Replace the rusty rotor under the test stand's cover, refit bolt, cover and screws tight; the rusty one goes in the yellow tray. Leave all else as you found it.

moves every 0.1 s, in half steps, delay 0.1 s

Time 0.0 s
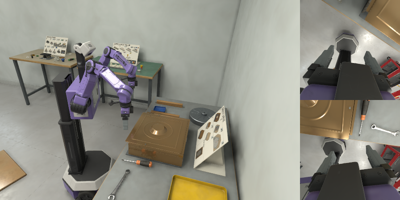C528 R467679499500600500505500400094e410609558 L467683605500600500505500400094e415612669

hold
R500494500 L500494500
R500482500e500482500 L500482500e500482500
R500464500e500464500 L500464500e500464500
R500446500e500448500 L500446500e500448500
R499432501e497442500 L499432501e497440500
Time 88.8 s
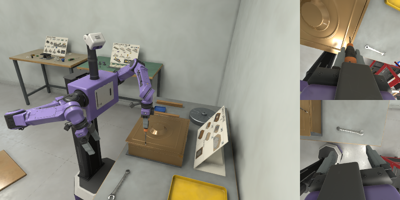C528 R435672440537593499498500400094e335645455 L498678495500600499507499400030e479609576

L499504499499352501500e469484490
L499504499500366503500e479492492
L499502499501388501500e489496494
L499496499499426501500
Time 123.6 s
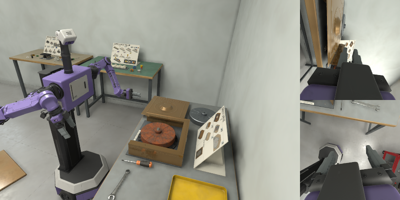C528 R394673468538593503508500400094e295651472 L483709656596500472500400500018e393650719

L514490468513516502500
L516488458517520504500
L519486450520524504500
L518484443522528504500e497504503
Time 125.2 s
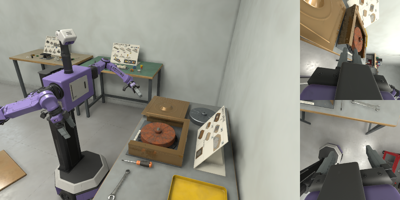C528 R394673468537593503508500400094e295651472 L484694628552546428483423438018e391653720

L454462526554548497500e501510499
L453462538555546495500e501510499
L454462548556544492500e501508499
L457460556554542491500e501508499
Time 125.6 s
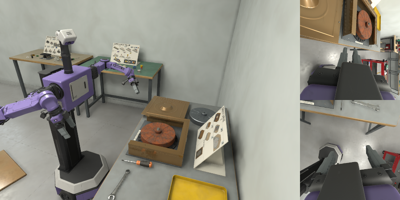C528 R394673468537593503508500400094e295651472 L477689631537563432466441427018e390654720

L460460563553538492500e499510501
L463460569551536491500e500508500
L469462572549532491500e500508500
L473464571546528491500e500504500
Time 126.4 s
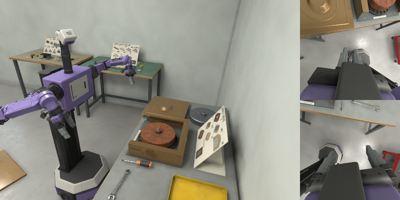C528 R394673468538593503508500400094e295651472 L466677651525589461435486425018e389657720

L493480536523512495500e507502499
L495486527516508496500
L496492517
L498496510504502499500
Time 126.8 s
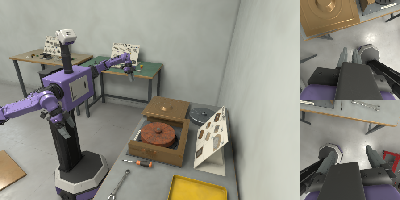C528 R394673468537593503508500400094e295651472 L465673657526592471430498429018e390657720

L500498503
hold
hold
L500500500
hold
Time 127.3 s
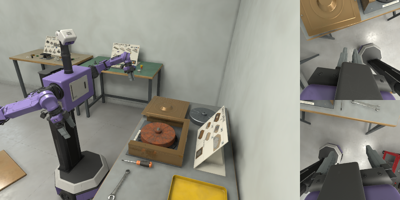C528 R394673468537593503508500400094e295651472 L465672658526593473429500430018e390657720

B504500500
B513500500
B524500499
B534500499
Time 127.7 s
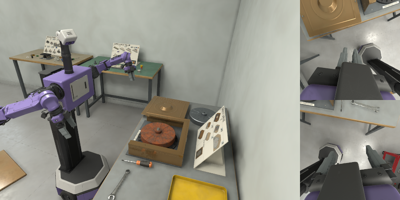C528 R396672468538592503508500400094e297651471 L467672658527592473429500429018e392657719

L507504496501500501500 B543500499
B551500499
B558500499
B563500499
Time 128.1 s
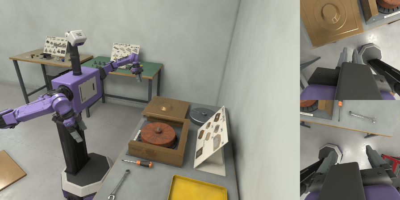C528 R415673461538593503508500400094e314651465 L486672651527593473429500430018e408657713

B567500499
B568500499
B568500500
B566500500
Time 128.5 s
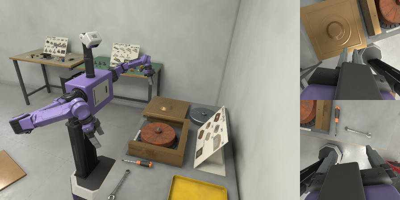C528 R442673450537593503508500400094e340651455 L513673640526593473429500430018e435657703

B562500500
B557500500
L499498501 B550500500
B541500500
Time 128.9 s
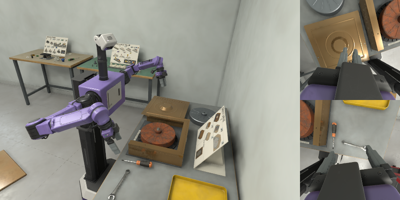C528 R467673441537593503508500400094e365651446 L537673631526593473429500430018e460657694

B531500500
B521500500
B511500500
hold
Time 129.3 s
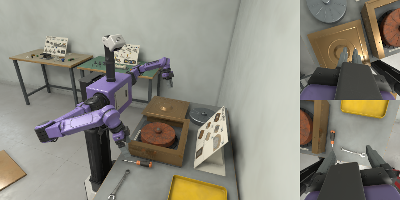C528 R478673437537593503508500400094e378651441 L549673627526593473429500430018e474657689

hold
hold
hold
hold
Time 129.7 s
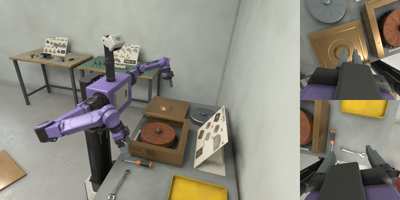C528 R478673437538593503507500400094e379651441 L549672627526593473429500430018e474657688

R501508499500510503460
R501518499501524504460
R503534497502546509466
R504550496504568513500
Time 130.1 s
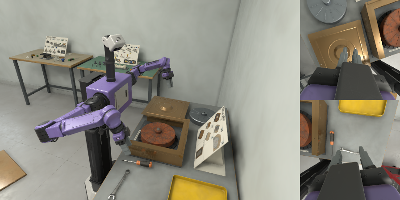C528 R478674437536593500501500400045e379651441 L549672627526593473429500430018e474657688

R506566497505590517500
R504578502508606520500 L501500499
R500586508512616519500
R496588517513622518500
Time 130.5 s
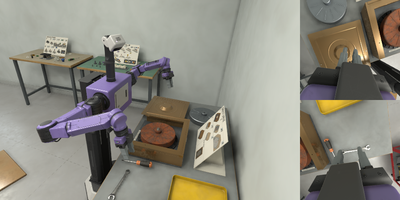C528 R479685437524596489454501411045e383649439 L549672627526593473429500430018e474657688

R492590524516624515500
R487590533518624514500
R480590543519624509500
R472588553522624507500
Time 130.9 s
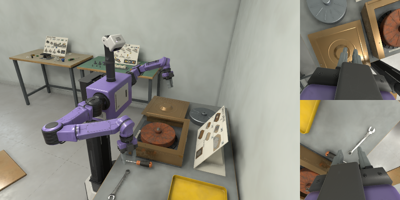C528 R478699441507599487409501459045e390649435 L549672627526593473429500430018e474657688

R466582555521614502500
R465572557520602501500
R470556547516580499500
R476538536510558499500
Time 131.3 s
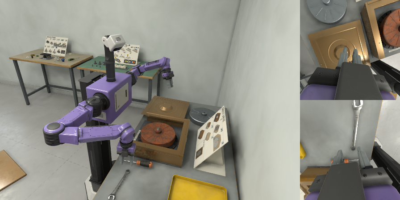C528 R473712449500600496402501519045e391649434 L549672627526593473429500430018e474657688

R486522523507534499500
hold
hold
hold
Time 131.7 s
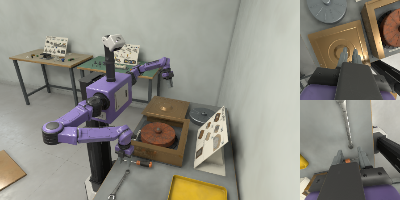C528 R470715453500600500407500538045e389649435 L549672627526593473429500430018e474657688

hold
R497508494500500500487
R496520490
R491538481
R487556474
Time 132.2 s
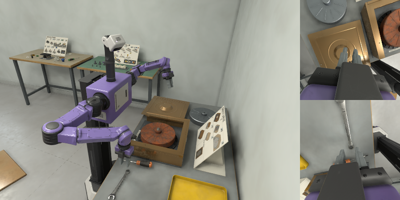C528 R470717452500600500408500538032e388649436 L549672627526593473429500430018e474657688

R486572467497498500500
R485580465
R487580471
R488576478
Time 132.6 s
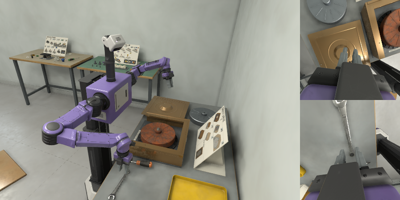C528 R468727448500600500407500537032e388650436 L549672627526593473429500430018e474657688

R493564487
R495552494
R500538497
R500526500
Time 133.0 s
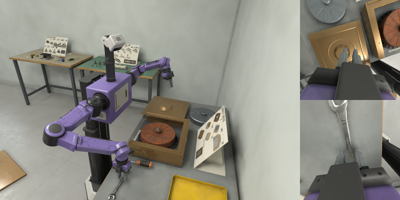C528 R467738445500600499407500537032e391651435 L549672627526593473429500430018e474657688

R500516500
hold
hold
hold
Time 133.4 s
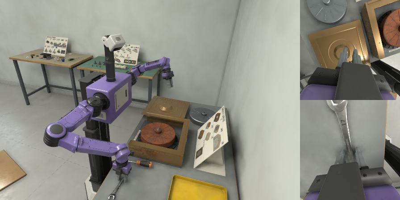C528 R467740445500600499407500537032e391651434 L549672627526593473429500430018e474657688

R500504500
R500500500
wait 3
R500500500500500500468
hold
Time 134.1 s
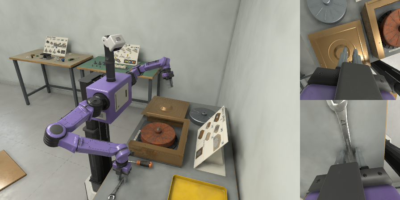C528 R467740445500600499407500537032e391651434 L549672627526593473429500430018e474657688

hold
R499500499
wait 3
R500482500
R500462500
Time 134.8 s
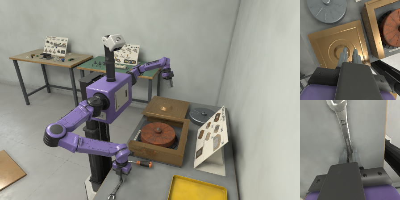C528 R467740445500600499407500537016e391651435 L549672627526593473429500430018e474657688

R500434500e480482510
R501414501e477480513
R501414501
R501426501
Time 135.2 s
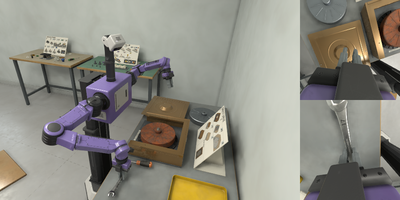C528 R467732445500600500407500537016e388649436 L549672627526593473429500430018e474657688

R506440503500498500500
R511446503500494500500
R521436508500486500500
R530420515500482500500
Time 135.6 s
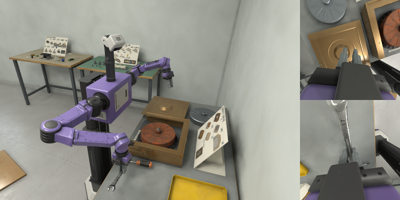C528 R468721445500600500407500536016e386648437 L549672627526593473429500430018e474657688

R545406529500476500500
R558404545501472501500
R568418568501470501500
R575440588500470500500
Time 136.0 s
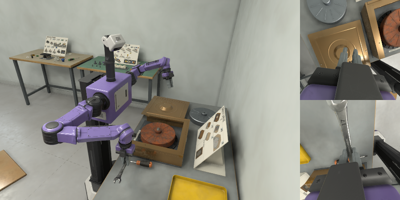C528 R473708449500600500403500525016e391649435 L549672627526593473429500430018e474657688

R580464608500470500500
R584482621500472500500e650526477
R585494631500472500500e662528487
R588498634500474500500e670522502
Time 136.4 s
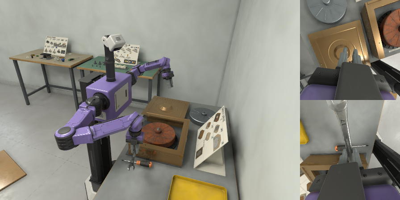C528 R486700464500600500400500509016e410652429 L549672627526593473429500430018e474657688

R589498635501474499500e669496516
R590498634501472499500e669476530
R593500631500472497500e661460545 Le500498500
R595500630499472499500e653440560
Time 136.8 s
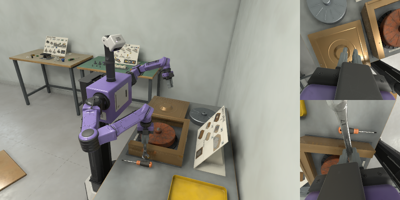C528 R499700485499600500400499495016e436653431 L549672627526593473429500430018e474657688

R598500627500474497500e645424578
R599500626500472497500e635414594
R599504623500470497500e624428606
R598510619500466497500e613462608
